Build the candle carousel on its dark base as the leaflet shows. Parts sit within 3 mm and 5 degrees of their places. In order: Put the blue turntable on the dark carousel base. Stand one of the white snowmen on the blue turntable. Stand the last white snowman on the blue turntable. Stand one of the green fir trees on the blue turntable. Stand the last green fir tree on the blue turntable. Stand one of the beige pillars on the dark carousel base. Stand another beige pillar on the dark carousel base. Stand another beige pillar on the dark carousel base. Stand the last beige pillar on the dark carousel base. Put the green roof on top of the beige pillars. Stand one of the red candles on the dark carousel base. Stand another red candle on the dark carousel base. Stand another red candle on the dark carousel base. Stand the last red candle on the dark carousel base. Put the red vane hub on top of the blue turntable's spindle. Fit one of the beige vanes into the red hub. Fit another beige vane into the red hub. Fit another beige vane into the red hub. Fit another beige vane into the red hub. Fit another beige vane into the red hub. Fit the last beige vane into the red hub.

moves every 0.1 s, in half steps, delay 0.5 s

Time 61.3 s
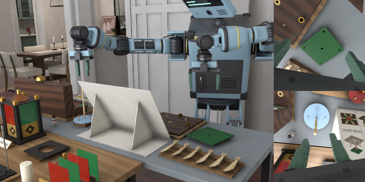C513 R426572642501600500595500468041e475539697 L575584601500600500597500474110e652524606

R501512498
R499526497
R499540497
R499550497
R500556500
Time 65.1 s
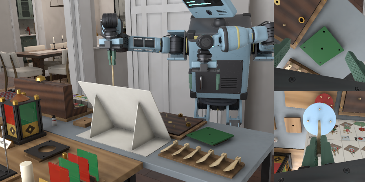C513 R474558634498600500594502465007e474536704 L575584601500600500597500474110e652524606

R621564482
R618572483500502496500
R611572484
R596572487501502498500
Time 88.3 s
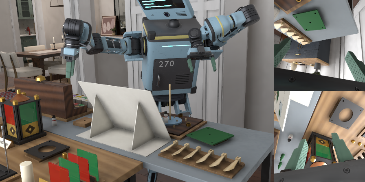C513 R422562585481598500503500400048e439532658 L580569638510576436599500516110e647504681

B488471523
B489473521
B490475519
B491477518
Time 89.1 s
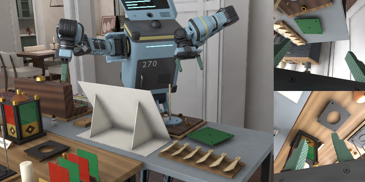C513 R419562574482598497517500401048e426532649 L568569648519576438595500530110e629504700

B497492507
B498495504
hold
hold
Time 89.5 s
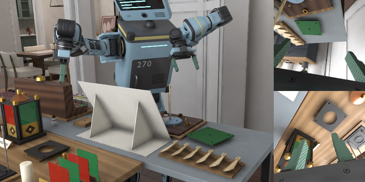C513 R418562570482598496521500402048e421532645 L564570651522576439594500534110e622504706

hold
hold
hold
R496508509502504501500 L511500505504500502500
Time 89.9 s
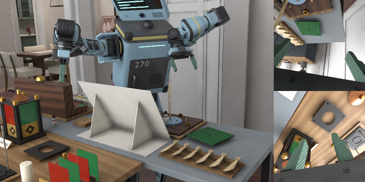C513 R418562568482598496523500403048e420532643 L562570652523576439593500536110e619504709

R492518521502510501500 L528500512508500502500
R483532539503518504500 L552500521516502504500
R477546556504526504500 L573500532523504507500
R468562573508534506500 L596500541529504510500
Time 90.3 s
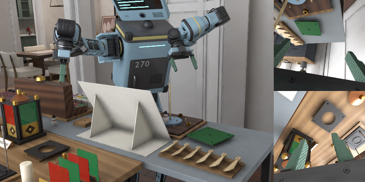C513 R418562568482598496523500403048e420532644 L562570652523576439593500536110e619504708

R464572587509540509500 L611500546535504511500e575528595
R461578592508542511500 L616502549537504512500e566532597
R460580594507542512500 L616500551537506512500e554536589
R458580593507542512500 L616500551537506512500e543538579
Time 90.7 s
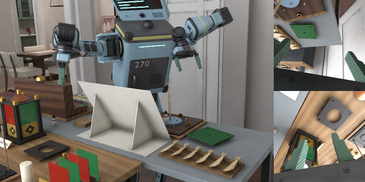C513 R415568574480598499513502401048e414536646 L570570656521582446594499535110e625505713

R459578591506542514500 L614498550537506512500e530534562
R461580592505542516500 L603500544533504510500e521526548
R461576592505542516500 L585496536528504507500
R461578592505540518500 L559498525521504504500
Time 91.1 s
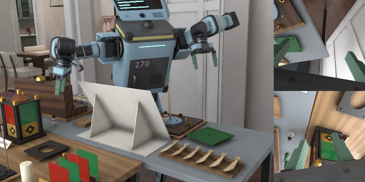C513 R406586596473595513480507402048e394546660 L597570667510595471595499530110e645514739

R461576588504538520500 L535500515513502502500
R465570574504530515500 L517500506
R471560559502522510500
R480546537501512507500
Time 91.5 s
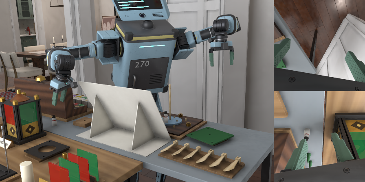C513 R398603616468591525450506414048e384548673 L619569677501600494597501526110e650520750

R487530518
R495516506500500500500
R497504501
hold
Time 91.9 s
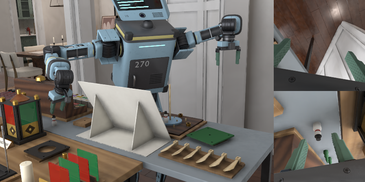C513 R390618633464587535431501428048e379547681 L624569679500600500597500525110e650521751

hold
hold
R496514504
R490528511
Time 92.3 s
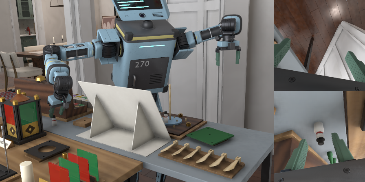C513 R388622635464586536430500429048e379547682 L624569679500600500597500525110e650521751

R484540519
R481546520
R482544518
R487532513
R492518507
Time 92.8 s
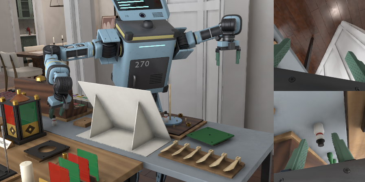C513 R387625636464586536430500429048e379548682 L624569679500600500597500525110e650521751

hold
hold
hold
hold
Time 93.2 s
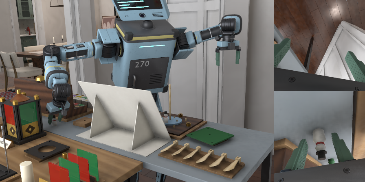C513 R384634640464586536430500429048e378548683 L624569679500600500597500525110e650521751

R500500500500500500460
R500500500500500500460
R500500500500500500460
R500500500500500500468
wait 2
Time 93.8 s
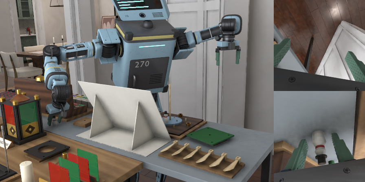C513 R383635640464586535430500429048e378548683 L624569679500600500597500525110e650521751

R500496500
R500484500
R501468498500498500500
R501442498500486500500
R501418498500474500500
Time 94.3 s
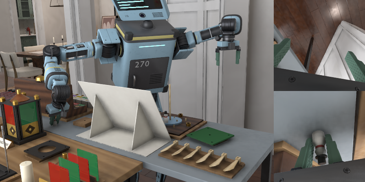C513 R383635640464586535430500429024e378548683 L624569679500600500597500525110e650521751

R520406496500456500500
R546412494500442500500e488486523
R580438491502436501500e500504500
R608468489502436501500
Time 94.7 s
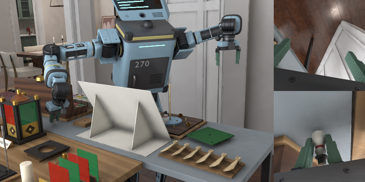C513 R383630640463586535431500427024e378547684 L624569679500600500597500525110e650521751

R626490489502438501500
R633498488501440498500
R635502489501440498500
R634502491500440500500
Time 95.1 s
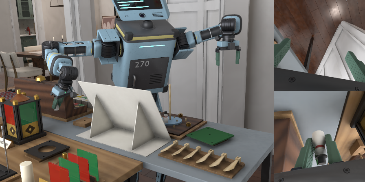C513 R393610639453587516467499406024e375542690 L624569679500600500597500525110e650521751

R636502492500442500500e564536416
R637500490500442500500
R637500490500440500500
R638502492501440498500e589514424
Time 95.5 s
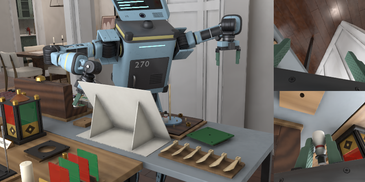C513 R422608636450587494513500401024e382549676 L624569679500600500597500525110e650521751

R638500492501442498500e598480424
R639500491500442500500e605456427
R640504493500440500500e604462440
R639508495501440498500e600482456
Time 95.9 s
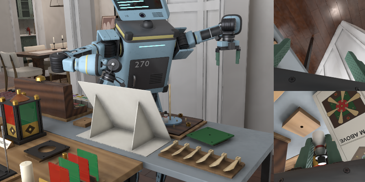C513 R451608634458586472555500416024e398558658 L624569679500600500597500525110e650521751

R639514495501440498500e596500468
R639516495501440498500e592506476
R639520495501440498500e590508485
R638520497499442497500
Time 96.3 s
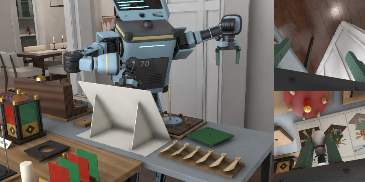C513 R482609632473586457586501449024e421551642 L624569679500600500597500525110e650521751

R635522498499442497500
R628522499501446498500
R603526500500456500500
R576530500501468498500
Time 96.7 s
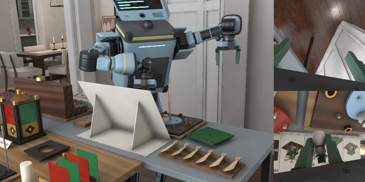C513 R508611631492586450599501486024e437551637 L624569679500600500597500525110e650521751

R541534498501482498500
R514532498501492498500
R503520499
R498508499
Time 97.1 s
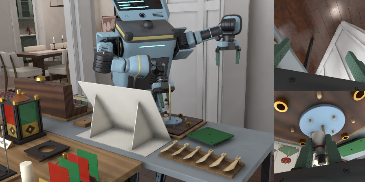C513 R537616631513586451596501527024e455554636 L624569679500600500597500525110e650521751

hold
hold
hold
R499502502
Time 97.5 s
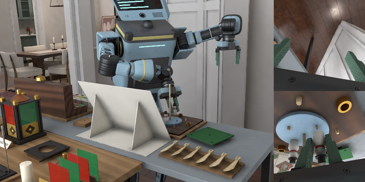C513 R545623631519586453592501539024e461558637 L624569679500600500597500525110e650521751

R498504504
R498506504
R499506502
R500508500
R500510500
R500512500
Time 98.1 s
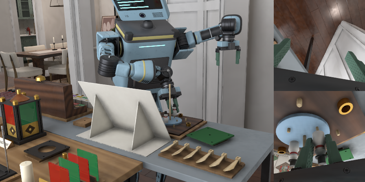C513 R544624631519586453592500539024e461559637 L624569679500600500597500525110e650521751

R500510500
R500508500
R500506500
hold
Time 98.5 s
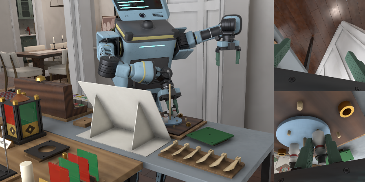C513 R544625632519586453592500539024e461560637 L624569679500600500597500525110e650521751

hold
R500500500
hold
R500500500500500500512
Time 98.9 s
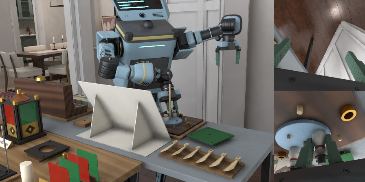C513 R544627632519586453592500539024e461561638 L624569679500600500597500525110e650521751

hold
hold
hold
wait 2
R497488505500500500512e501486498
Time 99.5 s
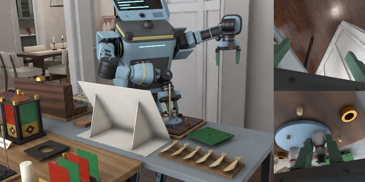C513 R544627632519586453592500539037e461562638 L624569679500600500597500525110e650521751

R493474514
R490454524
R485444530
R471436526501502498500
R454442520505504498500e459466493
R427450504511508496500e424466496
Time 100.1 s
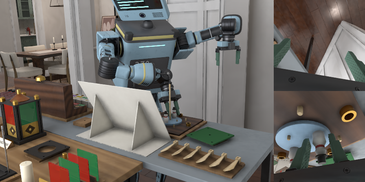C513 R544626632519586454592500539040e461560638 L624569679500600500597500525110e650521751

R401460489516510495500e384474505
R385462481519512494500e361476518
R378462480521512493500e355476535
R378462480521514495500e358478548
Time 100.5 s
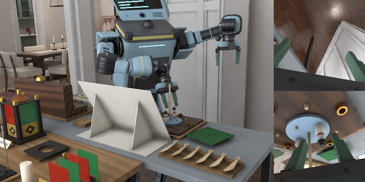C513 R539613638520587454593499538048e455553636 L624569679500600500597500525110e650521751

R377464482521514495500e362480563
R377470488521514495500e373484576
R373476495521514495500e382488589
R371486503521514497500
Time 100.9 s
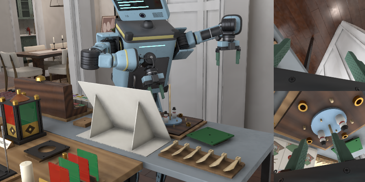C513 R517604636520591463595491530048e427547640 L624569679500600500597500525110e650521751

R371492508521514497500
R371498512521514497500
R369500516519514498500
R369502517519514498500
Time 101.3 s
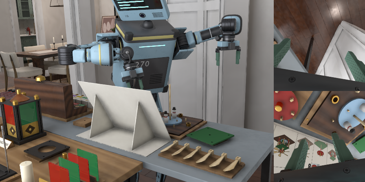C513 R490597633521595475597483518048e398544656 L624569679500600500597500525110e650521751

R369500516521514499500e456502599
R371500516521514499500e470506588
R371500516521514499500e480504577
R369500516520514501500e486498564
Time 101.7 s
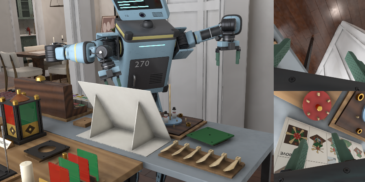C513 R462595635522597488597478505048e379543680 L624569679500600500597500525110e650521751

R371502516521512502500e490498551
R371500516521514502500e494498539
R370504518521514502500e496500525
R372512524521514504500e497498519
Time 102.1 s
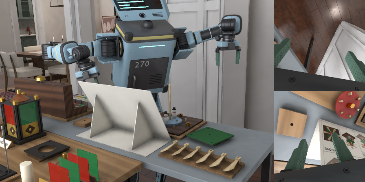C513 R433595639523597500597477491048e372544701 L624569679500600500597500525110e650521751

R374520529522514504500e499494511
R378530538522514504500e499496506
R383538542520512505500
R384544545520512505500
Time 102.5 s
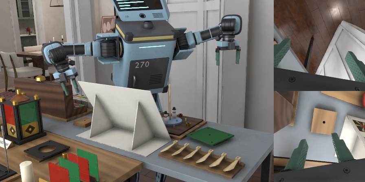C513 R405595643524596513595479477048e370544710 L624569679500600500597500525110e650521751

R385546548521512506500
R387546547521512506500
R392546547521512508500
R414548542517508506500
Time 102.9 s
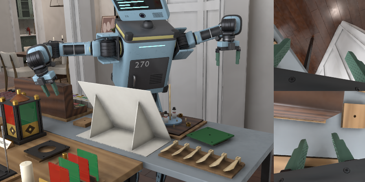C513 R378600650525593526592485465048e370543713 L624569679500600500597500525110e650521751

R439548537513506506500
R470540525508504506500
R492530516
R501518507e498510504
